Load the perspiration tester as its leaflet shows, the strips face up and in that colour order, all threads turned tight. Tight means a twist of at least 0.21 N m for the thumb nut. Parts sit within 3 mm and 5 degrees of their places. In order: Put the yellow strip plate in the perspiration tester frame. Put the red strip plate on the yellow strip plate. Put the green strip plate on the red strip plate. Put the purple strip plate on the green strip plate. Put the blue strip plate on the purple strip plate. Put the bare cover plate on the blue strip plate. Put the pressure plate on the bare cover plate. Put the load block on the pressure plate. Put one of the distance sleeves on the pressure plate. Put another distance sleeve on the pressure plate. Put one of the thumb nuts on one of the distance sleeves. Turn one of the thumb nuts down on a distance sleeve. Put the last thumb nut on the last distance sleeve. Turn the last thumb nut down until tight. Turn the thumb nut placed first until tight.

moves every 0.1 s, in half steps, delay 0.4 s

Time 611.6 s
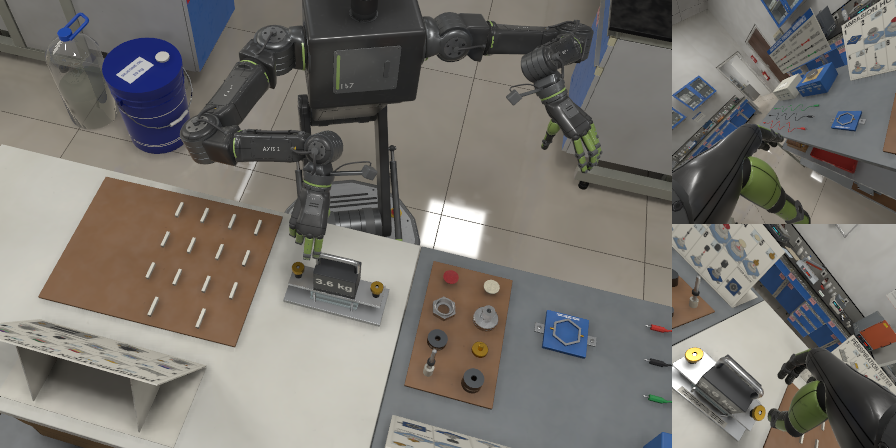C557 R494828446489599502489500401043t514518624i524576625m507576626r490540566l478539559e432800496 L635816500516597480441525577096t515512623i521394624m504394625r487393622l472396602e653807586

R575524479496468509500
R560540483497470507500
R540558490498472505500
R521568497498476505500
R504566500497482503500
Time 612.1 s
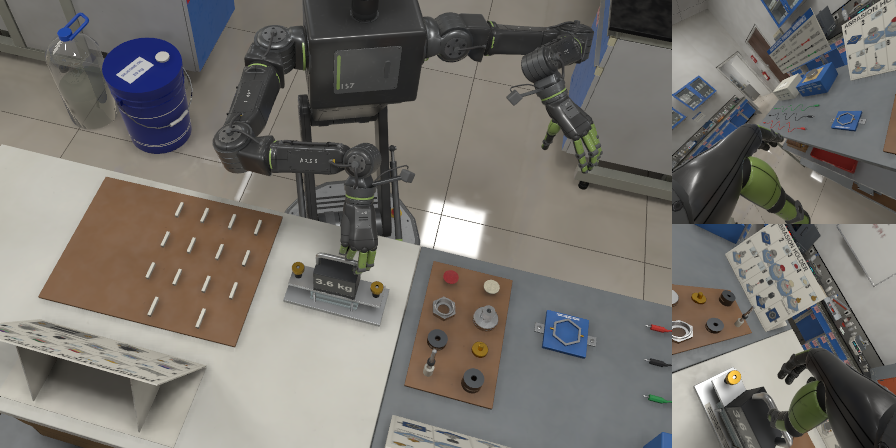C557 R518831439481598496520500402043t514518624i524576625m507576626r490540566l478539559e450800490 L635816499516597480441525577096t515512623i521394624m504394625r487393622l472396602e653807586

R499556502497486501500
R497540503499490502500
R498522504
hold
R499498502498500499500
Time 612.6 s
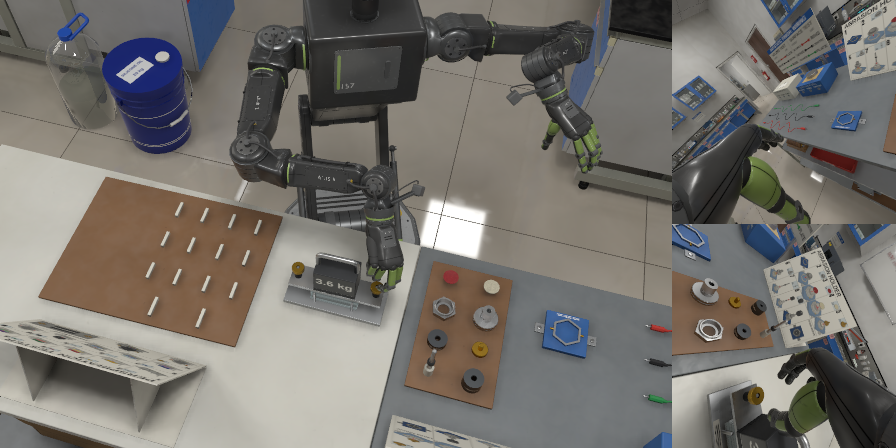C557 R528846436476597489543501410043t514518624i524576625m507576626r490540566l478539559e456807489 L635816499516597480441525577096t515512623i521394624m504394625r487393622l472396602e653807586

hold
hold
hold
R497502501t501503499i500499500m500498499
R497508501t501511498i499495499m500494498r500501498l501501499
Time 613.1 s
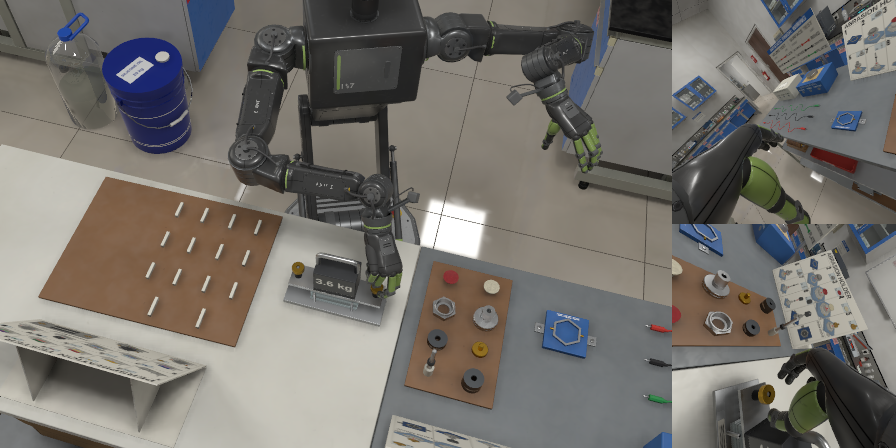C557 R528852436476596488547500412043t514518624i524576625m507576626r490540566l478539559e455811490 L635816499516597480441525577096t515512623i521394624m504394625r487393622l472396602e653807586

R498516504t501504499i500498500m500497499r500501500l501500500
R498520504t501511498i499494499m500494499r500501498l500501499
R499522502t500495501i500501501m500502501r500500501l500500501
R497522501
R499516502t499492502
R497510501
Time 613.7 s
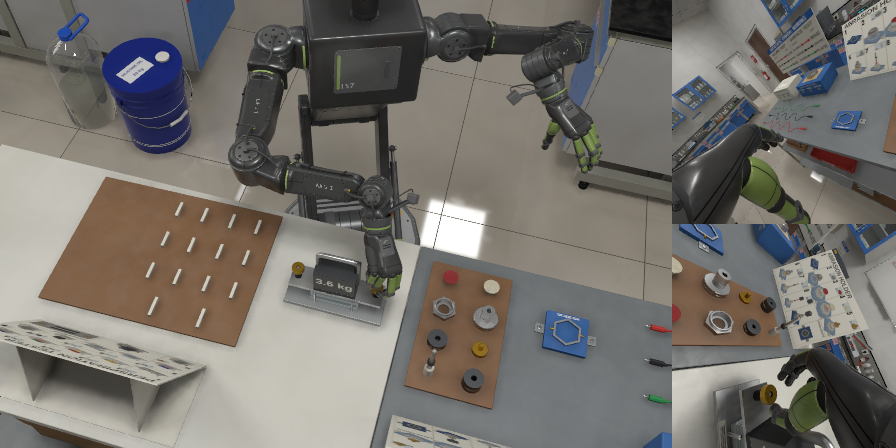C557 R528854436476596488547500412032t515525623i523573625m507572624r490540565l479539559e455812490 L635816499516597480441525577096t515512623i521394624m504394625r487393622l472396602e653807586

R497504501500500500500
R497500503
hold
hold
Rt500507500i500494500m500495500
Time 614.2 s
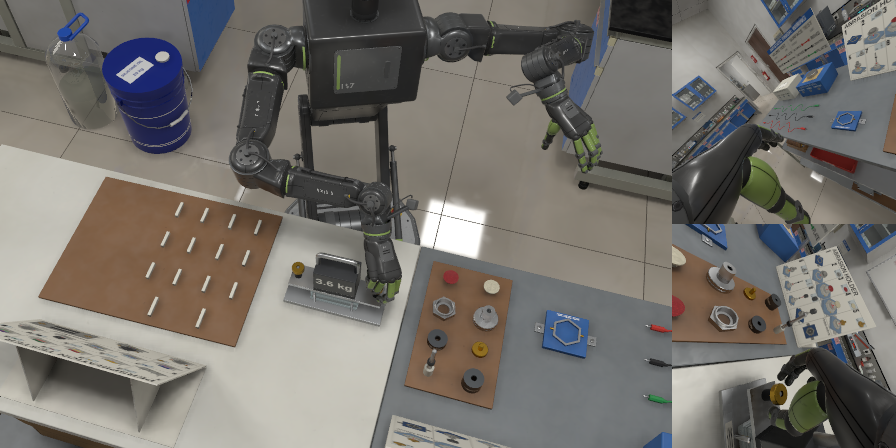C557 R528859436476596488547500412038t515520625i523573626m507573625r490540566l479539560e455815490 L635816499516597480441525577096t515512623i521394624m504394625r487393622l472396602e653807586

hold
Rt500507500i500494500m500495500
Rt500506500i500494500m500495500
Rt500501499i500494499m500495500
Ri500499499m500495500
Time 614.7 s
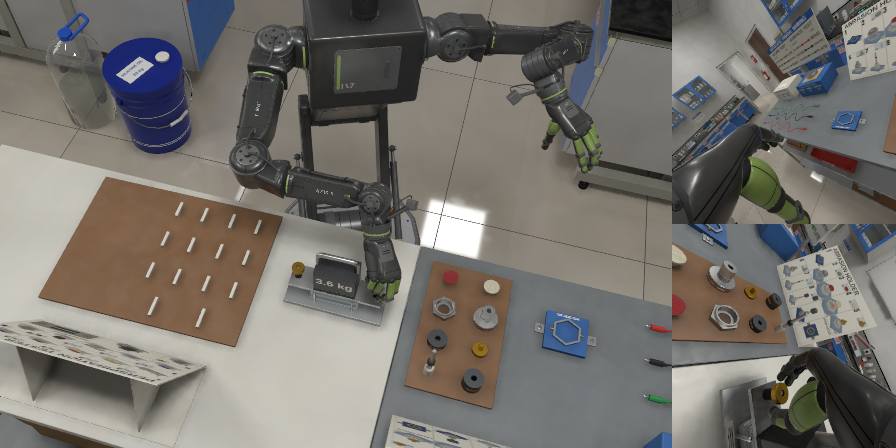C557 R528859436476596488547501412033t515523625i523570626m507571625r490540566l479539560e455815490 L635816499516597480441525577096t515512623i521394624m504394625r487393622l472396602e653807586

Rt500500499m500495500
Rt501509498i499495499m500498499
Rt502524493i498487497m499492496r500500498l500500498
Rt503532489i498484495m499488494r500500497
R499496502500502500500l501500497
